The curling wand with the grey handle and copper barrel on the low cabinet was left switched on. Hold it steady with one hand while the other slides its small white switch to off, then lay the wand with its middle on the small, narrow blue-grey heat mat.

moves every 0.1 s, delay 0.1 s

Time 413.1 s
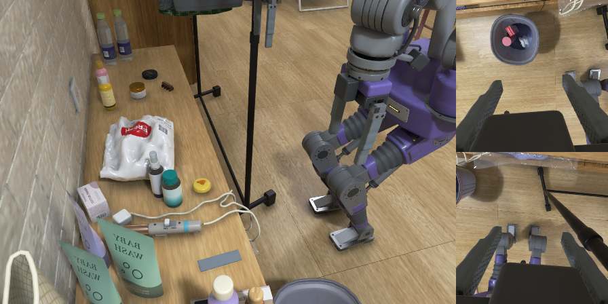C541 R524590475500600500474500597080e610506530 L554598370500600500474500597080e628508438

hold
R499501498499499500500 L497503500
R496504494499497501500 L492506501500501502472
R492508488497495503500 L483513503499501504500
R488512481495492504460 L474521505499502505500
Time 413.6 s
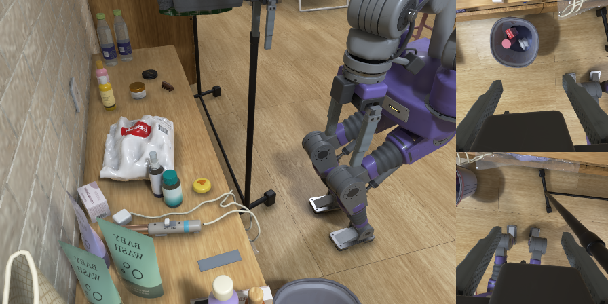C541 R523591473499600499471501596080e610506529 L552600370498600500475500597080e628509437

R483516474493488506460 L465528506499503506500
R480519468492486507460 L459533507499503508500
R479520466492485507460 L455536508499503509500
R479520466492485507463 L455536508499503509500
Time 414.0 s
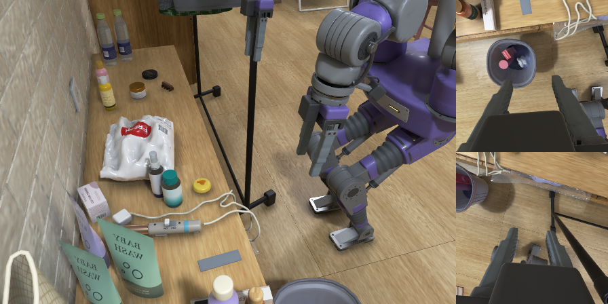C541 R516598461492599488455507589030e605508526 L536612373488599498479499598052e621512434

R478520466491485508500 L455535507499503509500
R479520466491485508500 L455535508498503509500
R479520466491485507500 L455535508498503509500
R479520466491485507500 L455535508499503509500
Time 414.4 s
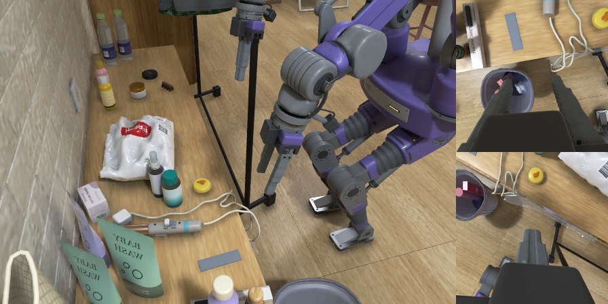C541 R507607447486595473435511575000e598512520 L517627376476597497483499599052e611520429

R480520466491485508500 L455535507499503509500
R480519466491485508500 L456535507499503509500
R480519466492484507500 L456535508498503509500
R480520467492484507500 L455535508498503509500
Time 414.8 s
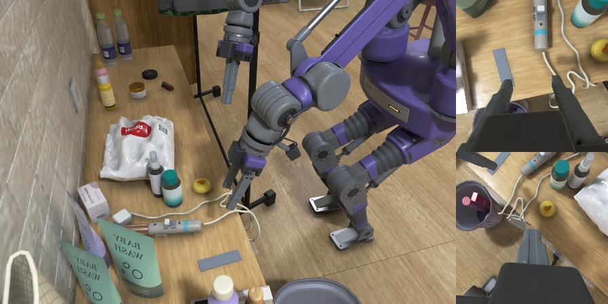C541 R498615432483589457419512557000e589519514 L498643379463593497488499599052e599531425

R480520467491485507500 L458533508499503509500
R480519466491485508500 L463529507499503508500
R483517468492486507500 L472522505499502506500
R485515472493488506500 L482514503499501504500
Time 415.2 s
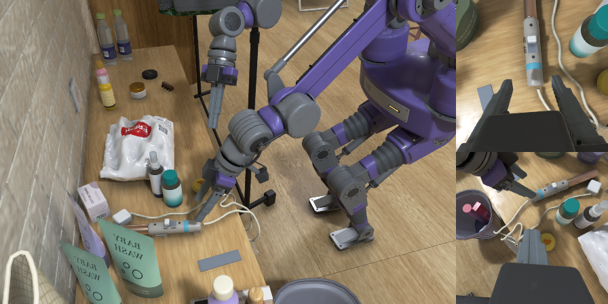C541 R490623417486581444407508535000e578530507 L481656382453588496492500600052e588545423

R488512480494491505500 L491507502500501502500
R493508487496494503500 L496503501
R497504493498497502500 L499500500
R499501497
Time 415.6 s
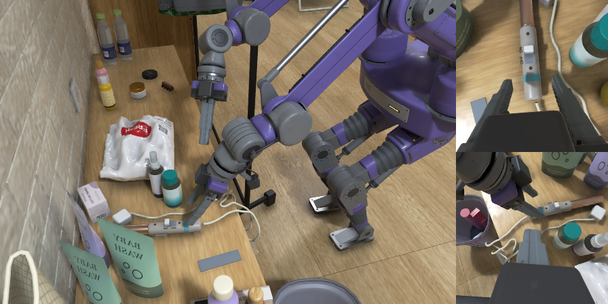C541 R486628410488576436403505523000e572539503 L477659383450587497493500600052e586550422

hold
hold
R500500500 L500501500
L497506500
L494512499
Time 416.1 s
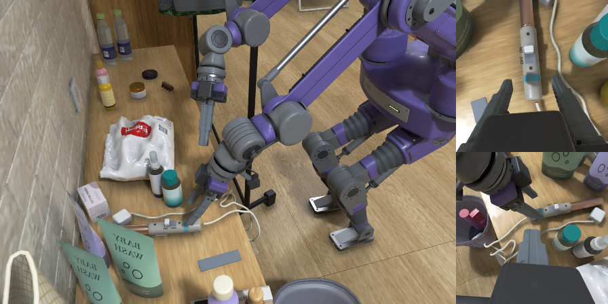C541 R486628409488576436403504523000e572540502 L477659383450587497493500600052e586550422

L490520499
L486525499
L486525499
L488521499
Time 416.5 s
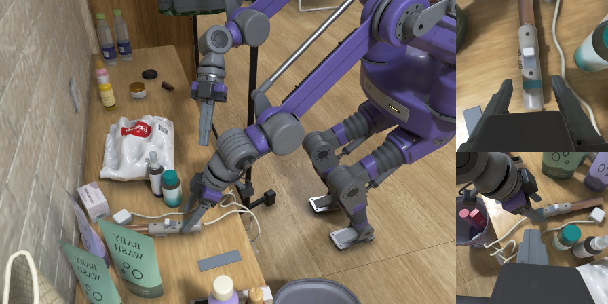C541 R486628409488576436403504523000e572540502 L473667383450587497493500600052e582558421

L492514499
L495507499
L498503500
L500501500
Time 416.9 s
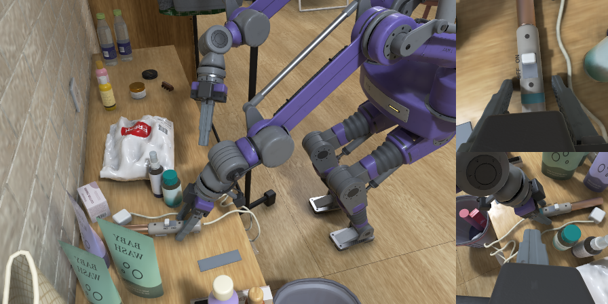C541 R486628409488576436403504523000e572540502 L469673382450587497493500600052e580566421

hold
L500500500500499500460
L500500500500499500460
L500500500499500500460
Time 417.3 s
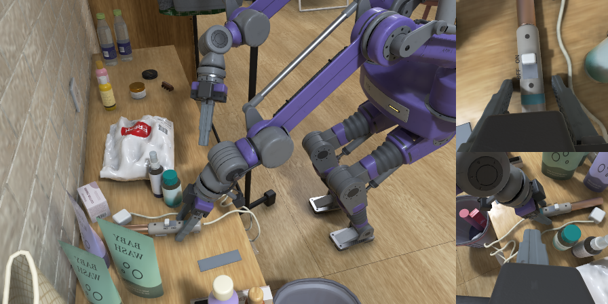C541 R486628409488576436403504523000e572540502 L469673382450587497493500600052e580566421

L500500500499501500462
L500500500500500500500
hold
hold
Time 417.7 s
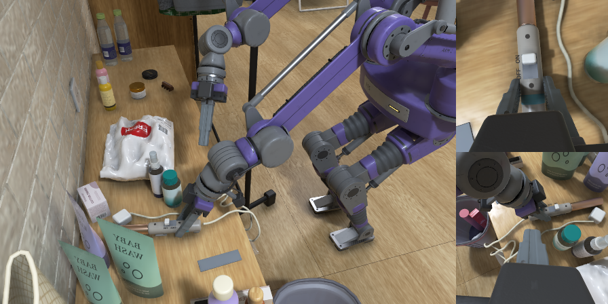C541 R486628409488576436403504523000e572540502 L469673382450587496493500600030e580566421

hold
R499503496499499500500 L501496500
R499508492499498500500 L503490500
R498514485499497501500 L509483501500502501500
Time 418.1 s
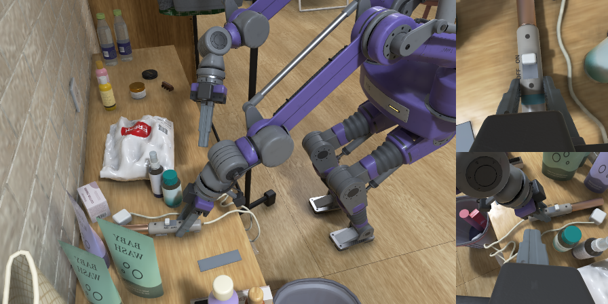C541 R485629408489575435403504522000e572541502 L469673382451587496492500600029e580566421

R497519479498496502500 L518478501500504501500
R496522475497495502500 L530479502500505501500
R495524474497495502500 L538483504500507500500
R496524474497495502500 L541487505500509500500
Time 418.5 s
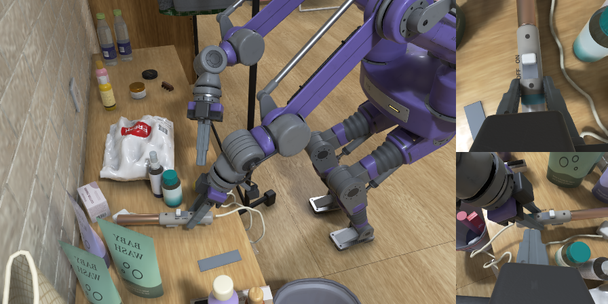C541 R484637399491573432401503516000e568550498 L479665383450586499499500600029e584555421

R497523475498496502500 L540490504500509500500
R497520478498497502500 L531492503500506500500
R498517483 L520495502500504500500
R498512489 L509497502
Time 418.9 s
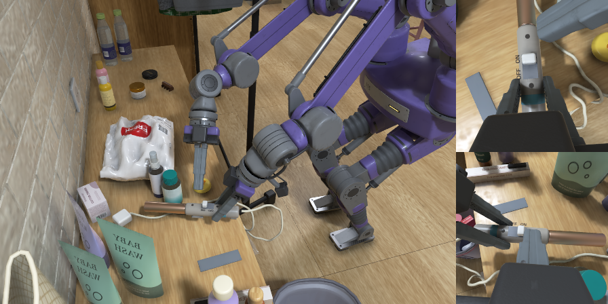C541 R483646390493571430401501511000e565565492 L493661384450587504509501600029e591543421

R499507493
hold
hold
R500500500
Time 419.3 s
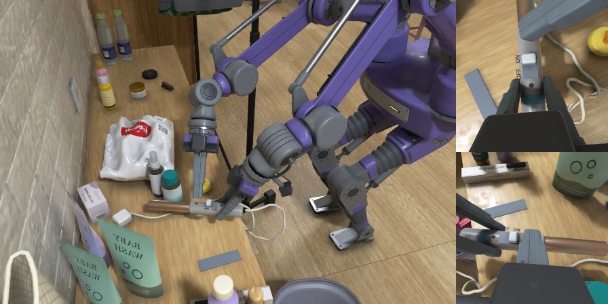C541 R482649386493571430401500510000e565571490 L495660385450587505511501599029e592541421

hold
L500499499501500501500
R501502499
R501504498
R502506498
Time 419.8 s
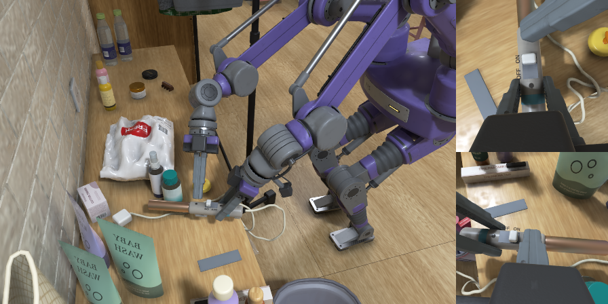C541 R482650386493571430401500510000e565571490 L495660385450586505511500599029e592542420

R504507498
R506505498
R508501498
R509500499
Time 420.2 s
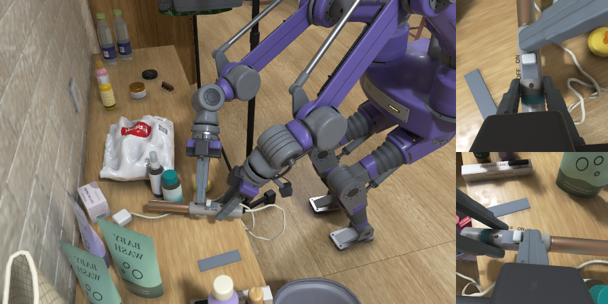C541 R484652385493571430401500510000e565572489 L495660385450586505510500599029e592542420

R509500499
R511500498
R512500498
R510500499
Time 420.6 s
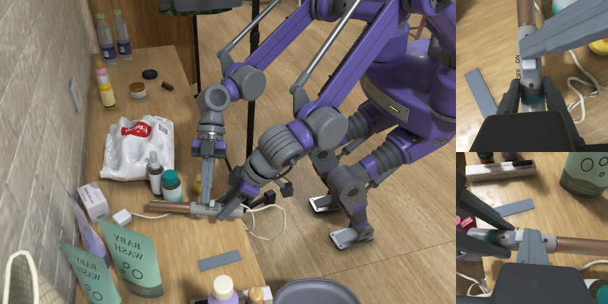C541 R487652385492571430401500511000e566568489 L495660385450587506511500599029e592542420

R508500499
R506500499
hold
hold
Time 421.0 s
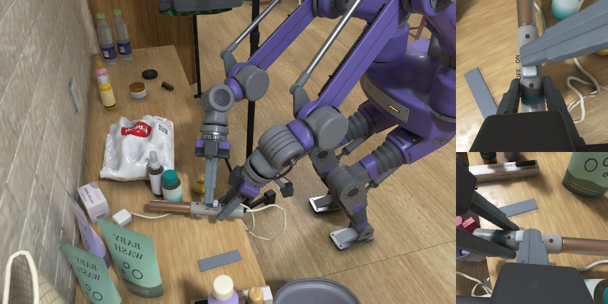C541 R489652385492571430401499511000e567566489 L496660385450587506511500599029e592541420

R502500500
R499499501 L498500500
R496494506 L499500498500499501500
R493488513500499500540 L503501494500497501500
R494481524499500500540 L511503484500493500500
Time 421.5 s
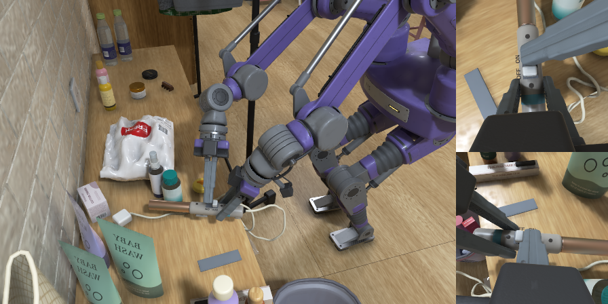C541 R488652385492571430401500511000e566566489 L495660385450586506511500599029e592542420

R497477531499500500540 L519505473500488500500
R500476535500500500540 L524508463500484501500
R501478535500500500540 L526510461500482501500
R501483528500500499540 L522513468500485500500
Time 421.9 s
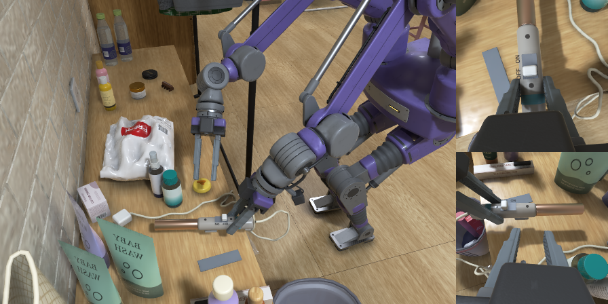C541 R486643398492570429401500511038e567554496 L502663374449586497494500600029e593542417

R500489518500500499528 L516516478500490500500
R500495508 L508517489
L503515496
L500510500
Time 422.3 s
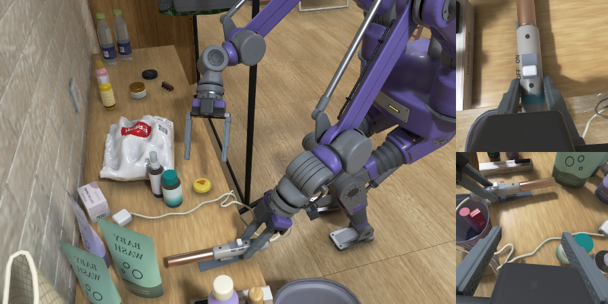C541 R487637406493570429401500511080e568547501 L509669364450586489478499598029e593545413

L500505500
hold
L500500501
hold
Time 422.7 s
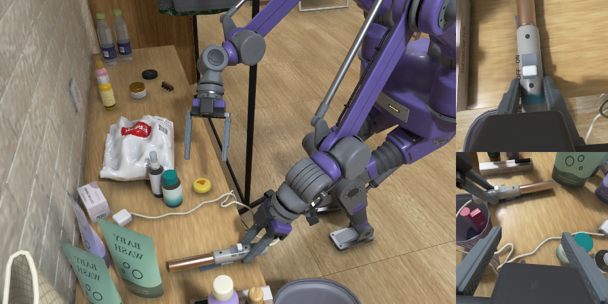C541 R487637406493570429401501511080e568547501 L509673364450586489478499598029e592548412

hold
L500500500500500499523
hold
hold
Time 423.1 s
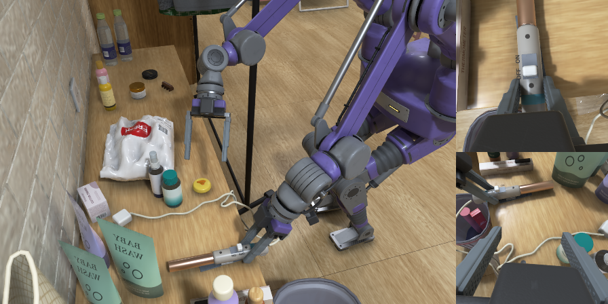C541 R487637406493570429401501511080e568547501 L509673364450586489478500598029e592548412

hold
hold
hold
L501498501
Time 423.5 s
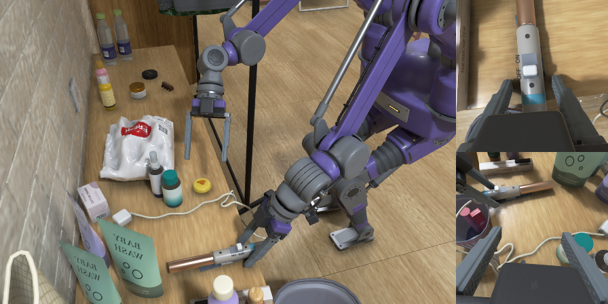C541 R487637406493570429401501511080e568547501 L509673364451587489478500598052e592548412

L504493501
L508485502500500501528
L513475503
L516467503500500500500
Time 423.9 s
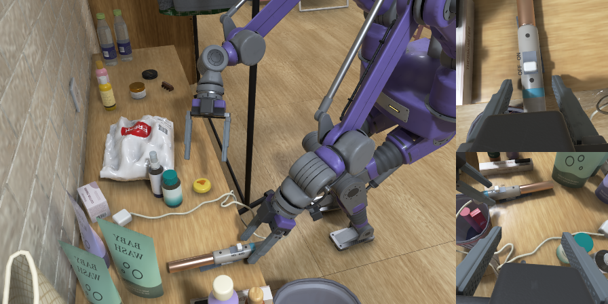C541 R487637406493570429401501511080e568547501 L512668364450586489478500598056e594544413

L517461503
L515464503
L511474502
L505485501
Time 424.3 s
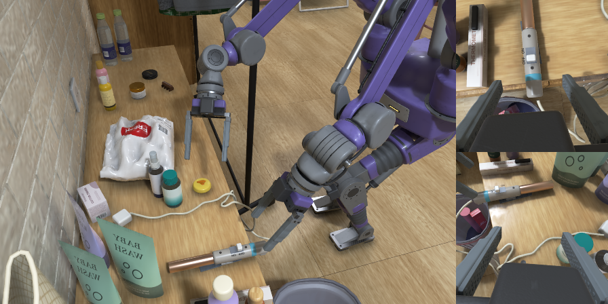C541 R487637406493570429401501511080e568547501 L519653366451586489478500598080e602532418

hold
L500499500
L500500500
hold
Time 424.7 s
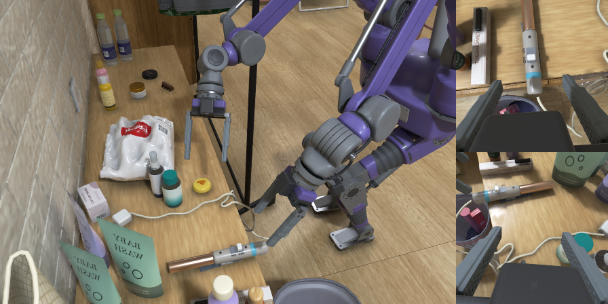C541 R487637406493570429401501511080e568547501 L519651366451586489478500598080e604529420

hold
hold
hold
hold
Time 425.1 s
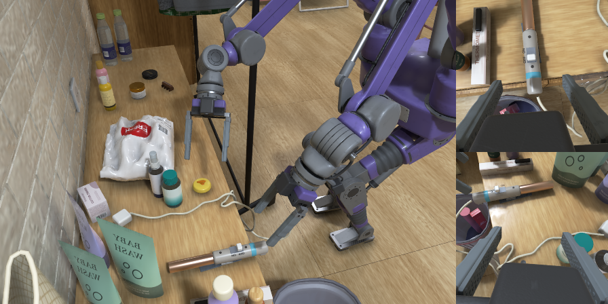C541 R487637406493570429401501511080e568547501 L519651366451586489478500598080e604529420

hold
hold
hold
hold
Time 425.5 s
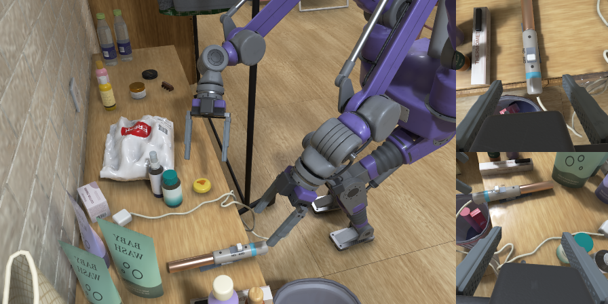C541 R487637406493570429401501511080e568547501 L519651366451586489478500598080e604529420

done
